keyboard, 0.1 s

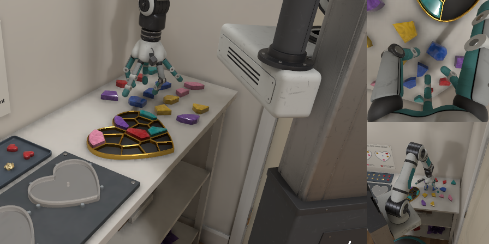R -57 476 1066, -1 100 0, -72 0 69, 64, tips 0 -40 147, 113 -37 129, 24 33 147, -24 32 147, -112 -36 130. Base. Camera 535, 6 48 87, 99 -12 0

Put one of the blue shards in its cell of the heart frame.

> d10 f1 w27 e7
